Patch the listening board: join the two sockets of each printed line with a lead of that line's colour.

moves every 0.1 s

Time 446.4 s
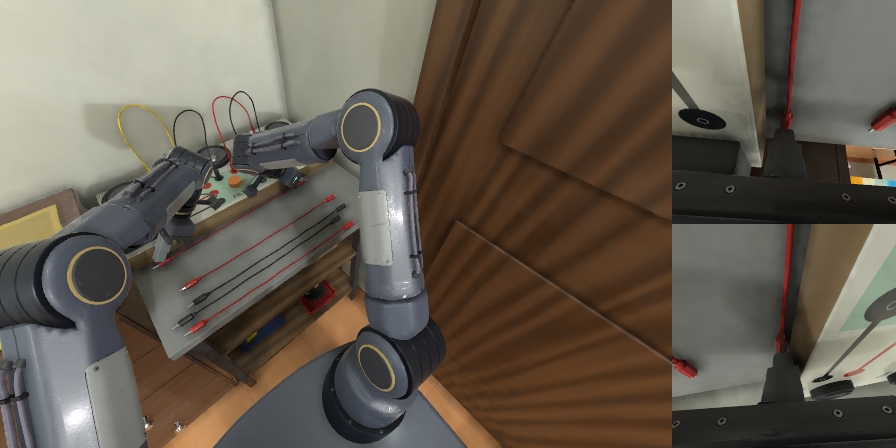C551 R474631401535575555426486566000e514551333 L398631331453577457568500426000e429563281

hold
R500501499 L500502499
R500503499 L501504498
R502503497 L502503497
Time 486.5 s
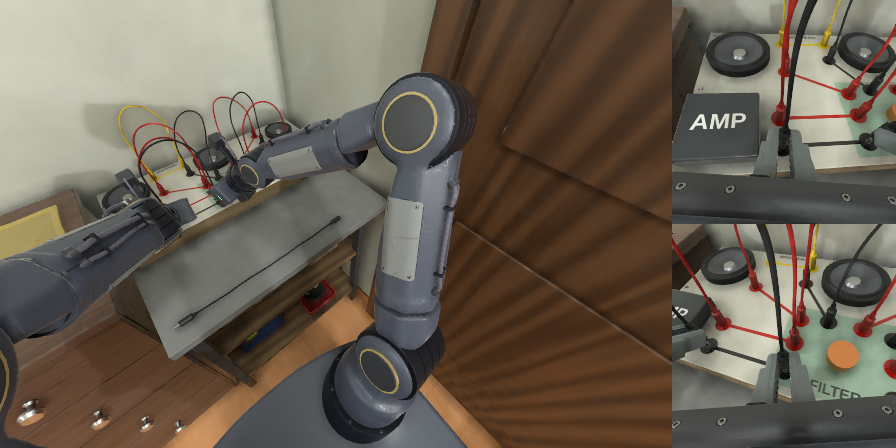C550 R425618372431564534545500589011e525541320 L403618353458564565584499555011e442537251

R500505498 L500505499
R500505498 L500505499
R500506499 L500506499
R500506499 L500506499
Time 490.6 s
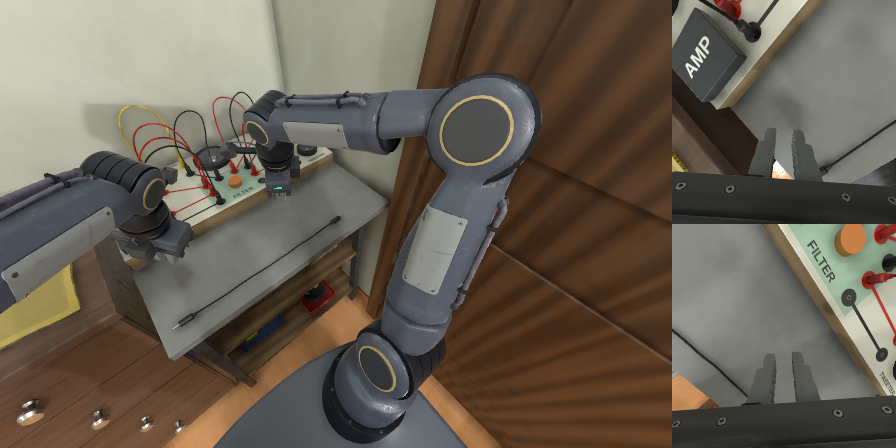C550 R469614366493597524483475595017e537537310 L416614320472595510594530481017e425536239

R542499497504486474500 L511500468473517504500
R542501497503485474500 L511504468473518504500
R541504498503486474500 L510509469473517504500
R539511498504486473500 L509516472473517504500
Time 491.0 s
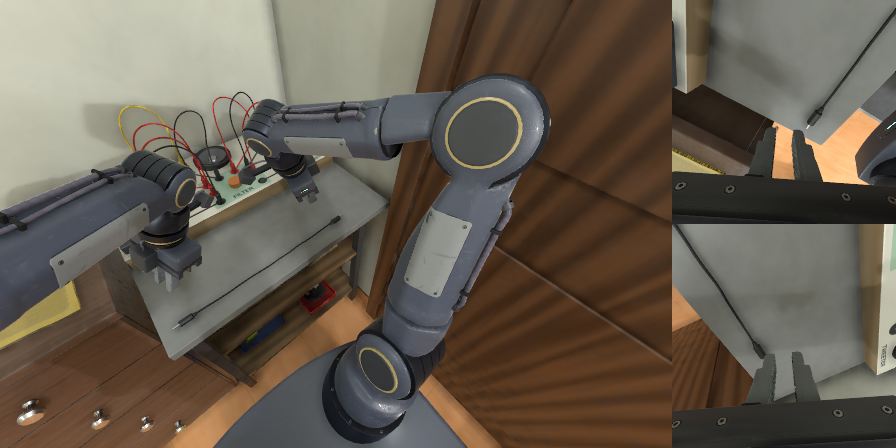C550 R487614365524592530455483588017e537536309 L421615306465591480583520447017e427537245

R533518497504486475500 L508520477475517504500
R523521497503488479500 L505520484479514504500
R516522498502491483500 L503519489483511503500
R511522498502494489500 L502518493489507502500
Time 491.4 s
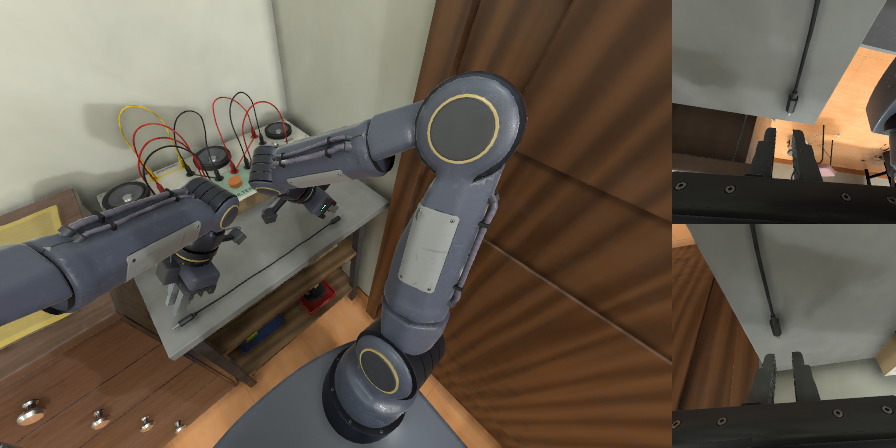C550 R498623364546579541436497577017e533537312 L423624299453579460568503427017e431541256

R507520498501497494500 L502517495494503501500
R503514498 L501512497
R500507499 L500507499
hold
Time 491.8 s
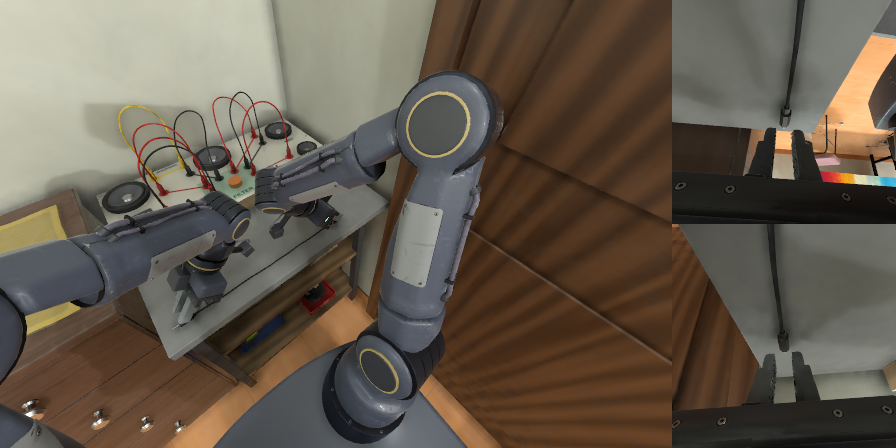C551 R500630364549576543434500575017e530538315 L424630298451576457566500425017e432543260

hold
hold
R500505499 L500505499501501499500
R499511499499500500500 L500511500
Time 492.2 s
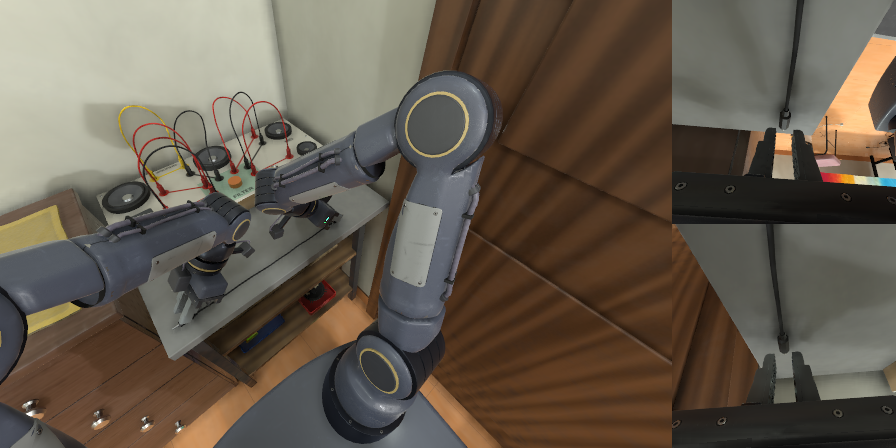C550 R500631364548576543434500575017e529539316 L424631298452577458566500424017e431543260

R499511499 L499512500
R500508499 L499509499
R500504499 L500505499
hold
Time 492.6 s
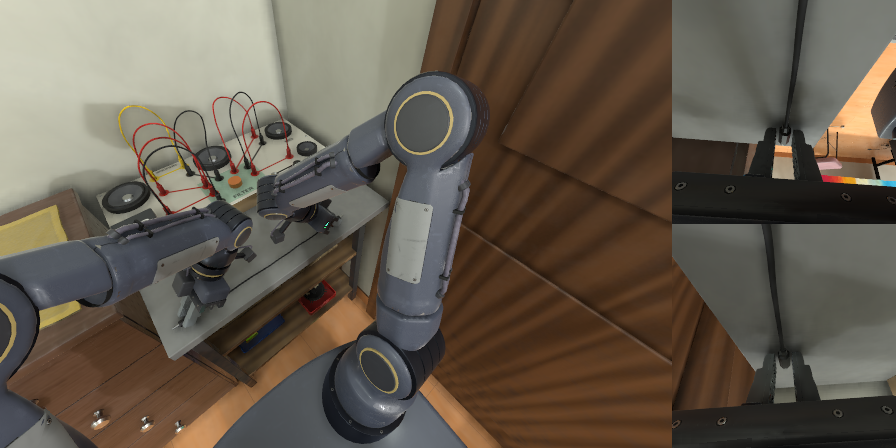C550 R499635364549577542434501575017e527540318 L424635298452577458565500424017e431544262

hold
R500499499500500500483 L500499499500500500483
L500500499
R500500499
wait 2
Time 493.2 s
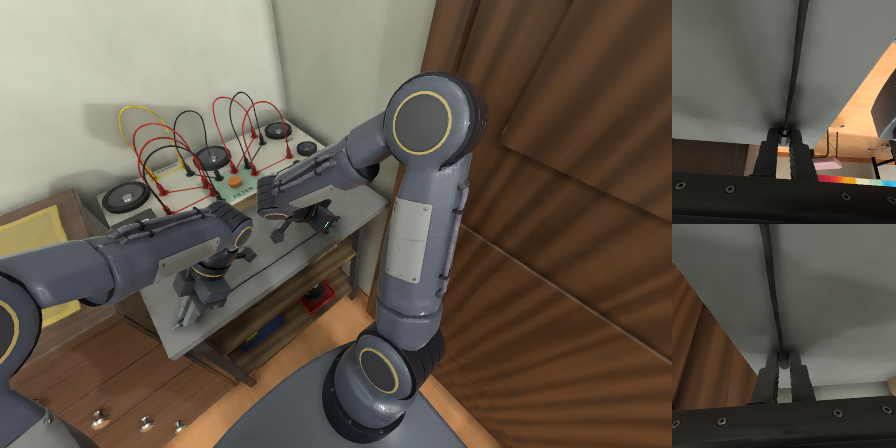C550 R499635364549577542434501575011e527540318 L424635298452577458565500424012e431545262

hold
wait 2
R499492498500501502500 L502488500502499500500
R498483497500503504500 L503476502504498499500
R497476496501507510500 L505467504510495497500
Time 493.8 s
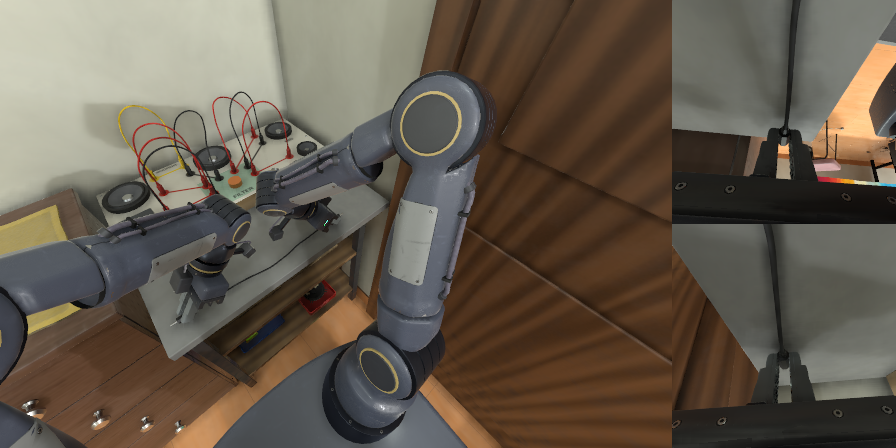C551 R499632363547578541436499577011e529539316 L424630299453578460566502425011e431543259

R496474497501511516500 L507463508515492495500
R494468498501515522500 L510460519520489494500
R491465502501517526500 L512463532523487493500
R487467511501519528500 L513474545525485493500
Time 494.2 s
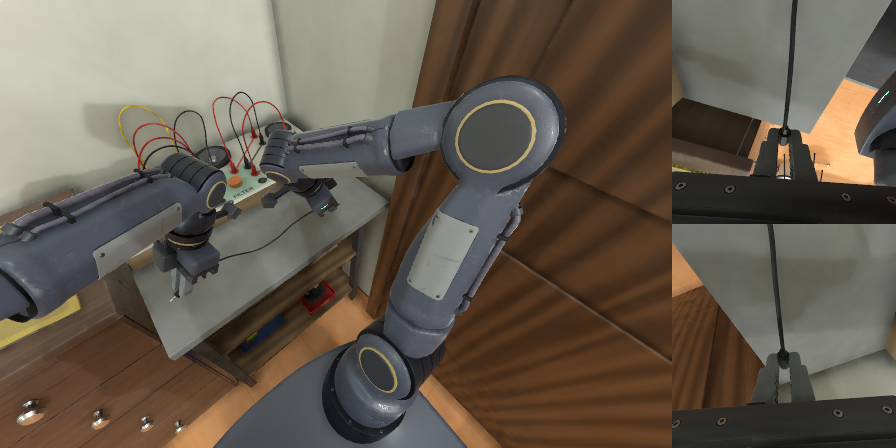C550 R496619363529589534456481588011e541536305 L428614308465591477578515439011e429538248

R485474521501519527500 L513487552525486493500
R483483528501519527500 L513495556526486493500
R483490532501519527500 L513498556526486493500
R483495534502519527500 L513499556526486492500
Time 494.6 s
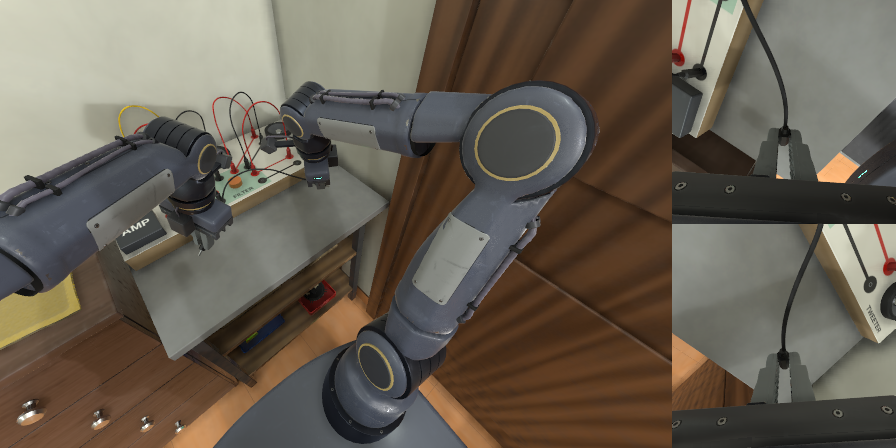C550 R489611375500595531494469595011e543536303 L434610331477597506590524465011e431539252

R483497535502519528500 L513499557527486492500
R482497534502518528500 L513498556527486493500
R483497533502518527500 L512498555526486493500
R482498534502519527500 L513499557526486493500
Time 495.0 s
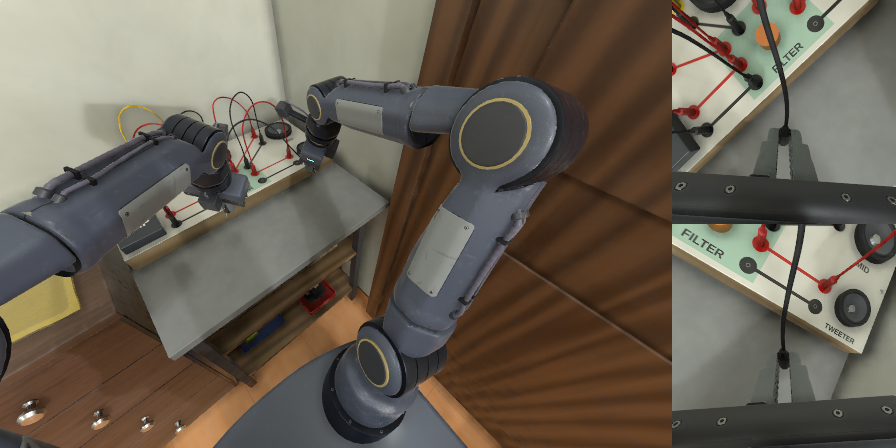C550 R483610388475590536528471592011e542537307 L439610352482592535597522491011e434541257

R483499533501518527500 L513499556526487493500
R483501532501518527500 L513500554526487493500
R484502530502517525500 L511501550524488493500
R487505524502514520500 L510503542520490495500
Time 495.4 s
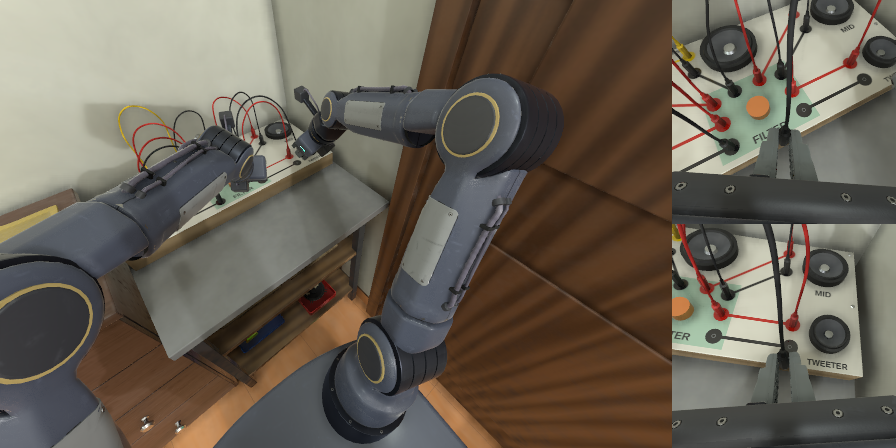C551 R475610405451572549563490577011e541539313 L445610379481573565598508519011e443546266

R490508518501510515500 L508506532515492496500
R492511511500506509500 L506512523509495498500
R494514508 L504518519
R497511504 L502515511501500500500
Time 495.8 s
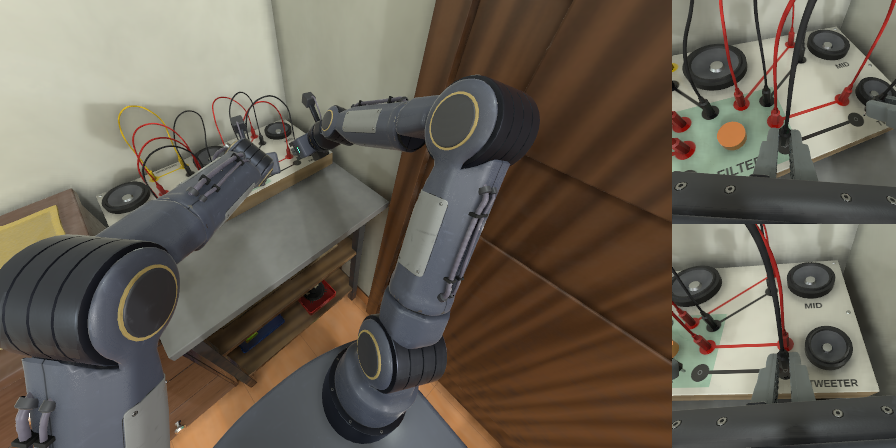C551 R471615411447564555572500569011e540542319 L448615391478564574596501528011e451552273

R498506500 L501508503
hold
hold
hold
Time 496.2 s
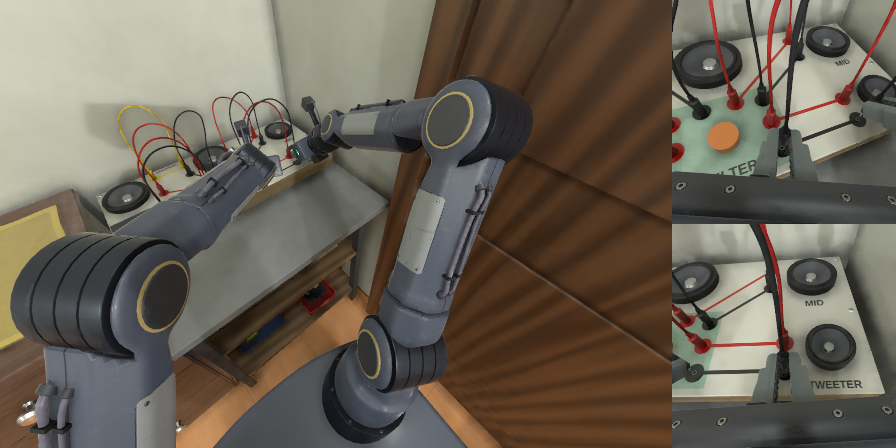C551 R471617412447564555572500570011e540543321 L448617392478564574596501527011e452554275

hold
hold
L499499498
hold
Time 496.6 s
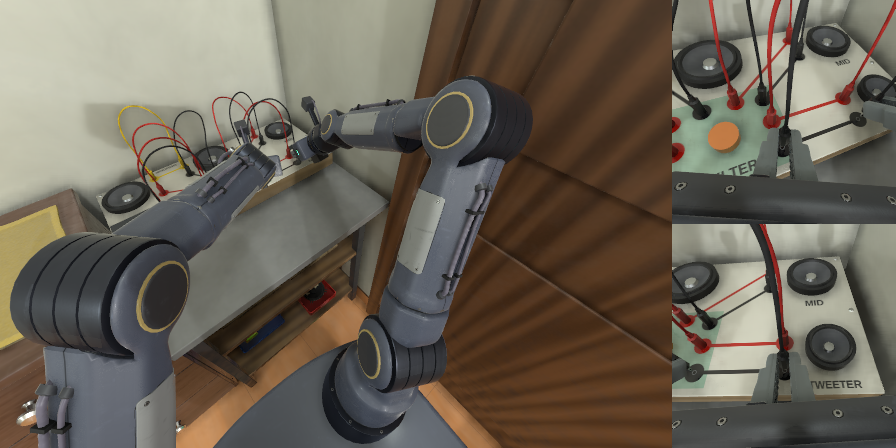C551 R471617412447564555572500570011e540543321 L448617392478564574596501527011e452553275

hold
hold
R500500499 L500500499
R500502498 L500502499
R499504498 L500504499501500499500
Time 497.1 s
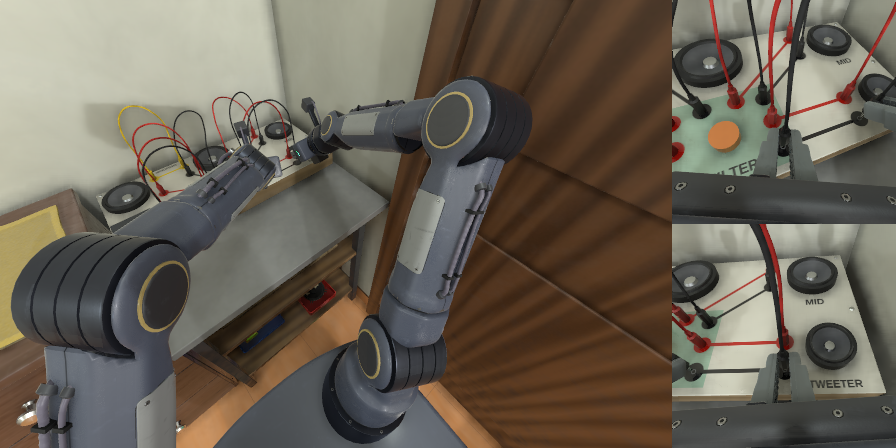C551 R471618411447564555572500570011e540543321 L448618392479564574596501527011e452554275

R499504498 L500505499
R500504499 L500505499500500500500
R500505499 L500504499
R500505499 L499505499
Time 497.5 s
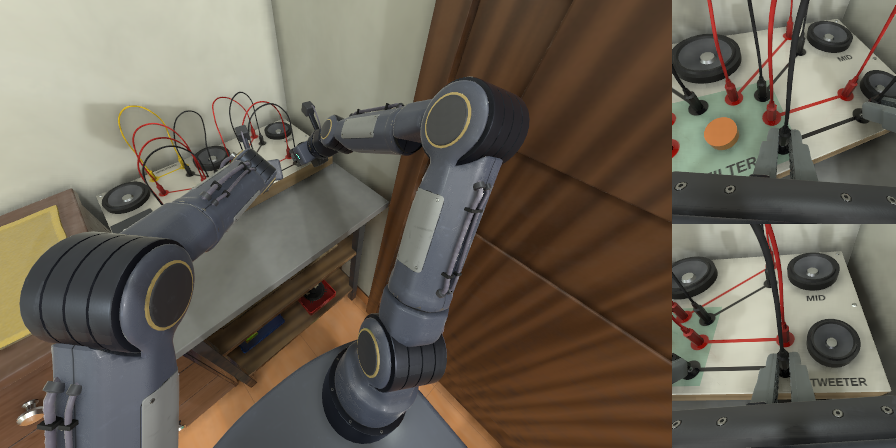C551 R471620411446564555572500570011e540544322 L448620392479564574596500527011e452554275

R500505499 L500506499
R500507499500500500500 L500507498
R500507499 L500507498
R501508498 L500509498
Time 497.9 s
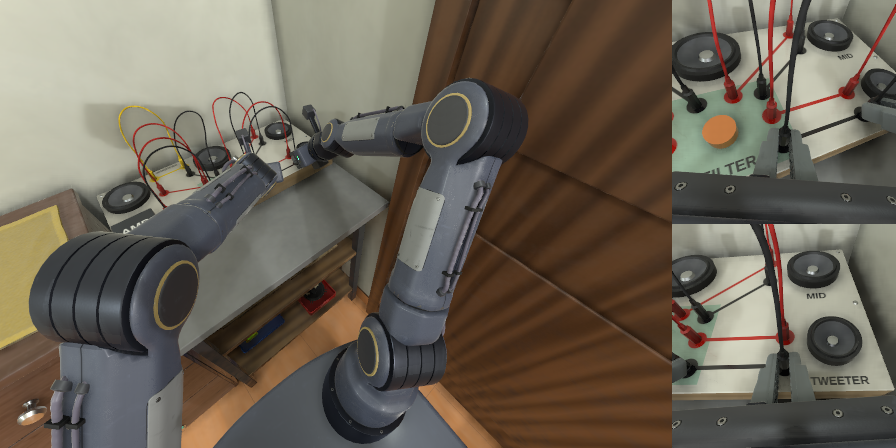C550 R471621412446563555572500570011e540544323 L448621392479563575596500527011e453555276

R501510498 L500511498
R501511498 L500512498
R501510498 L500513498
R501513498 L500513498
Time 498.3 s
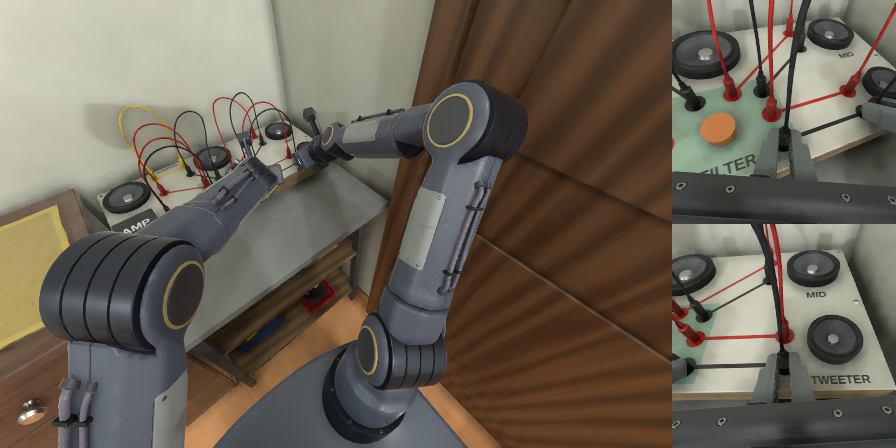C550 R471622412446562556572500570011e541545325 L448622393479562575596500527011e454555277

R501515498 L500516498
R501518498 L500518497
R500501501500500500500 L500501501500500500500
L500501499497500500500
